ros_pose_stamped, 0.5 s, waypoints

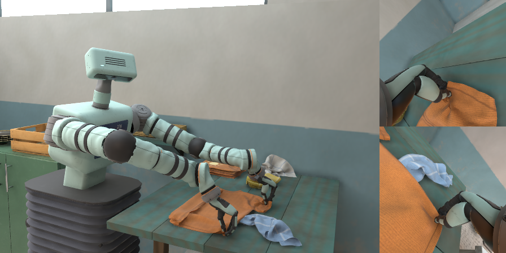R 632 -90 814, 0 0 -100, 100 0 0, 0, tips 12 32 104, 18 42 106, 4 41 105. L 699 222 815, 0 0 -100, -69 -73 0, 0, tips 13 -30 104, 19 -41 105, 4 -38 103. Base. Camera 944 -1110 1324, -40 90 -16, 91 41 3
right_pose: {position: {x: 0.6323, y: -0.0903, z: 0.8139}, orientation: {x: 0.707, y: 0.707, z: 0.002, w: 0.000}}
right_gripper: {position: 0.0000}
right_thumb: {thumb_x: 0.0124, thumb_y: 0.0322, thumb_z: 0.1044}
right_index: {index_x: 0.0180, index_y: 0.0421, index_z: 0.1055}
right_middle: {middle_x: 0.0042, middle_y: 0.0415, middle_z: 0.1053}
left_pose: {position: {x: 0.6985, y: 0.2220, z: 0.8155}, orientation: {x: -0.929, y: 0.370, z: 0.001, w: 0.000}}
left_gripper: {position: 0.0000}
left_thumb: {thumb_x: 0.0133, thumb_y: -0.0304, thumb_z: 0.1044}
left_index: {index_x: 0.0186, index_y: -0.0414, index_z: 0.1053}
left_middle: {middle_x: 0.0037, middle_y: -0.0380, middle_z: 0.1034}
base: {forward: 0.0000, left: 0.0000, turn_left: 0.000}

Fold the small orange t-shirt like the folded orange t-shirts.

right_pose: {position: {x: 0.6266, y: -0.0945, z: 0.8302}, orientation: {x: 0.706, y: 0.707, z: 0.023, w: 0.022}}
right_thumb: {thumb_x: 0.0187, thumb_y: 0.0701, thumb_z: 0.0809}
right_index: {index_x: 0.0146, index_y: 0.0160, index_z: 0.0895}
right_middle: {middle_x: 0.0042, middle_y: 0.0278, middle_z: 0.0970}
left_pose: {position: {x: 0.6909, y: 0.2254, z: 0.8588}, orientation: {x: -0.886, y: 0.462, z: -0.018, w: 0.029}}
left_thumb: {thumb_x: 0.0181, thumb_y: -0.0690, thumb_z: 0.0814}
left_index: {index_x: 0.0137, index_y: -0.0142, index_z: 0.0888}
left_middle: {middle_x: 0.0045, middle_y: -0.0282, middle_z: 0.0972}
